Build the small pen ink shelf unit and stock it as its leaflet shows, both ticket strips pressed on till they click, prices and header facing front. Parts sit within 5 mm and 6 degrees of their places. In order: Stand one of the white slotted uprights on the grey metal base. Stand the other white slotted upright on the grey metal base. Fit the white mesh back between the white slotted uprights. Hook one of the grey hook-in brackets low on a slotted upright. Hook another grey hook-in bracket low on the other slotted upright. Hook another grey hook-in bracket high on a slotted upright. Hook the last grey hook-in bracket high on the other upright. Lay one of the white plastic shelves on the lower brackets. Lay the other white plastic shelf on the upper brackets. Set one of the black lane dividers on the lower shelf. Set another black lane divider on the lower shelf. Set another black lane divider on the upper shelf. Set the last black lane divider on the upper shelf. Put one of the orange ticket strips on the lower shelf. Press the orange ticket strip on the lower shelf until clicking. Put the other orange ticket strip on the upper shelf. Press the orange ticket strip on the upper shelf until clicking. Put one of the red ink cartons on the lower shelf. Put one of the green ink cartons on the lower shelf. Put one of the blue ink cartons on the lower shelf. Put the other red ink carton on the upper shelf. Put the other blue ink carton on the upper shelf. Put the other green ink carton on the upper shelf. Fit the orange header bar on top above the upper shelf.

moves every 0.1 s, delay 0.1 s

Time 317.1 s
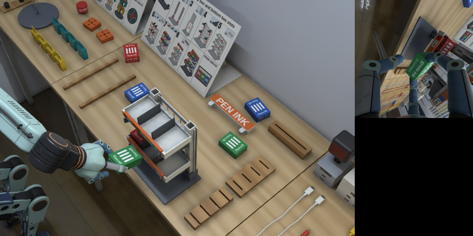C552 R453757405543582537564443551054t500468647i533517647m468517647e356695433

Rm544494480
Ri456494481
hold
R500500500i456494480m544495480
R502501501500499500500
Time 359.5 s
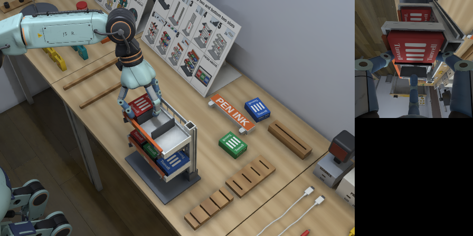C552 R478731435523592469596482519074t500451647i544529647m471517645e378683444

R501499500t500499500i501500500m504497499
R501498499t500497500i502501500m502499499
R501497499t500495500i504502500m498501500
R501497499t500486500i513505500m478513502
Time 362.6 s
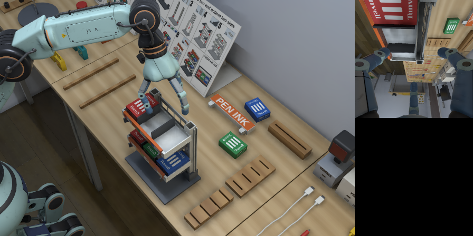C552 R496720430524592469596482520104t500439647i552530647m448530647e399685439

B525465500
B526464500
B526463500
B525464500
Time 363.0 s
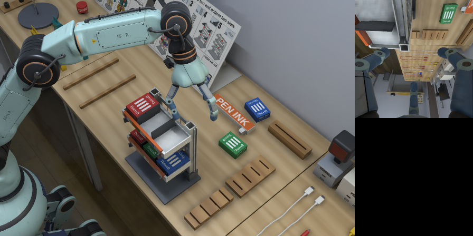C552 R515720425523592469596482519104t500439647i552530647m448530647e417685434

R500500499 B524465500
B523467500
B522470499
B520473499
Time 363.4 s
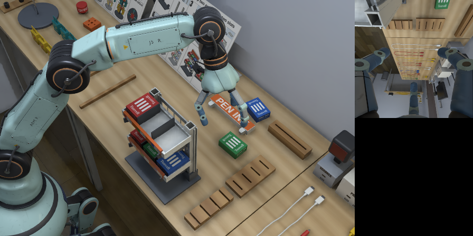C552 R533720420523592469596482519104t500439647i552530647m448530647e436685429

B518475500
B514479501
B511483500
B508489500
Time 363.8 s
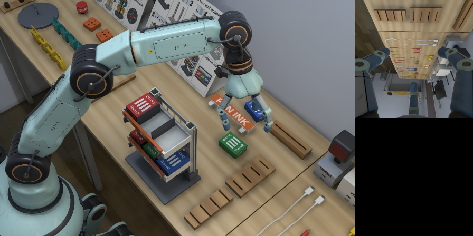C552 R547720416523592469596482519104t500439647i552530647m448530647e449685425

B505493500
hold
hold
hold
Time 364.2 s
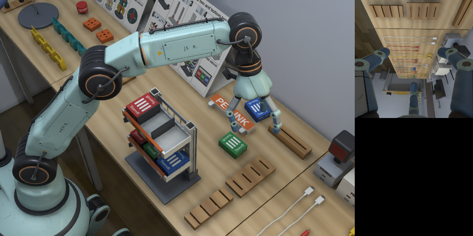C552 R551720415523592469596482519104t500439647i552530647m448530647e453685424

hold
hold
hold
hold
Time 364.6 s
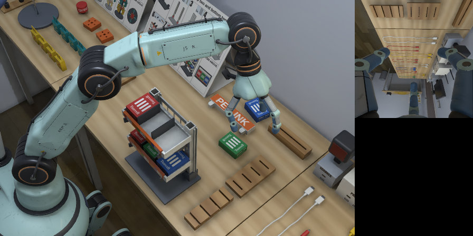C552 R550720415523592469596482519104t500439647i552530647m448530647e453685424

R502505506502501499500
R504510513504502498500
R506516521507503497500
R507522528510504496500
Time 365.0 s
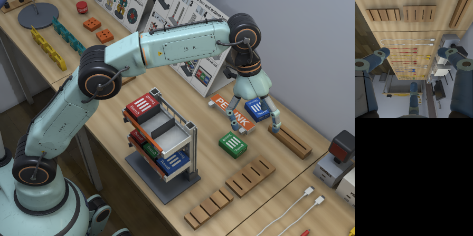C552 R551722417524593472596480517104t500439647i552530647m448530647e453685424

R509528535513505494500
R510533542515507493500
R510536544516509493500
R511538544517510493500
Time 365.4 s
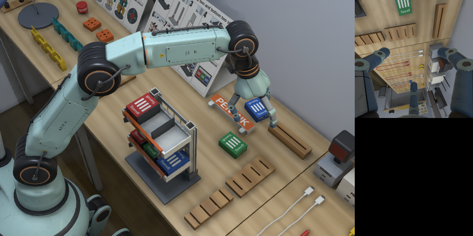C552 R556736436531594489595469502104t500439647i552530647m448530647e452685427

R512539543517511493500
R511539542516511493500
R509540543516512493500
R507539544517512494500
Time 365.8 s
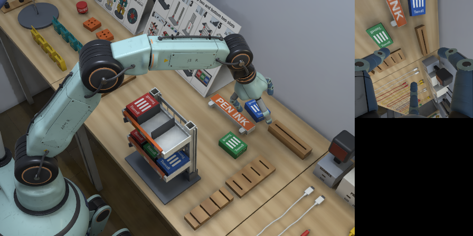C552 R561753455539592506590463478104t500439647i552530647m448530647e452686430

R505537544517511495500
R503536545517511496500
R503533541515510496500
R503530535513508497500
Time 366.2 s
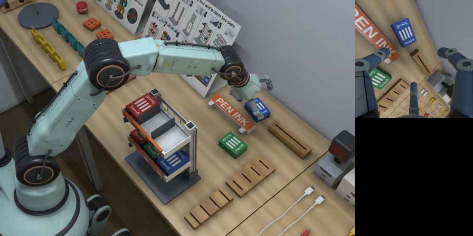C552 R563769475547586520582466454104t500439647i552530647m448530647e454689435

R505527528510506498500
R507523520506504498500
R507518513503502499500
R506513506502501499500
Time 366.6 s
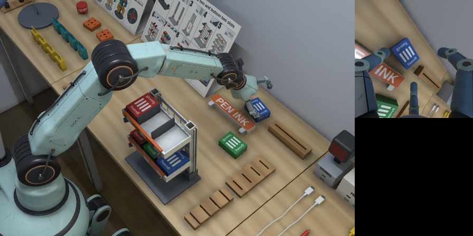C552 R565780487551582526577470443104t500439647i552530647m448530647e458695440

R503506502
R501502501
hold
R500500500
R500501500
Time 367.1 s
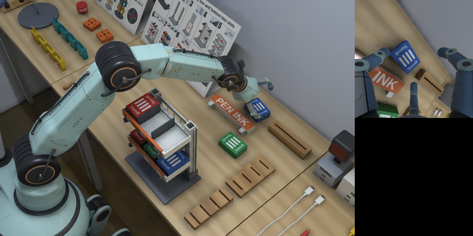C552 R567783488552581527576470442104t500439647i552530647m448530647e460697441

R502506502500500501500
R505511504
R509516505
R510518506
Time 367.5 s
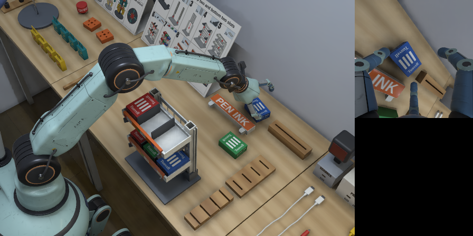C552 R568786489551582527576471442104t500439647i552530647m448530647e462699442

R509516505
R507511504
R503505502
hold
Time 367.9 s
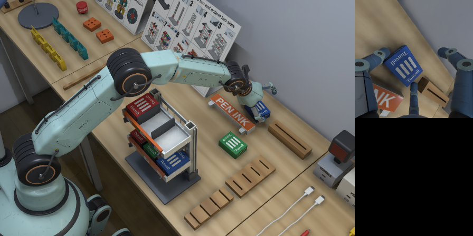C552 R572792491551582527576471442104t500439647i552530647m448530647e466705444

R500500500
Rt500506500i495497500m505497500
Rt500512500i490494500m510494500
Ri490494500m510494500
Rt500508500i496498500m504498500
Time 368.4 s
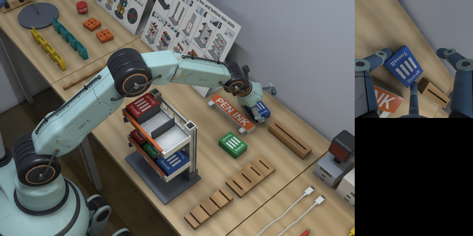C552 R572792491551582527576471442095t500445647i548528647m452528647e466706444

Rt500494500i496498500m499500500
Rt500508499i484491497m517488498
Rt500524496i466481489m535478490
Rt500538490i458476479m546473480
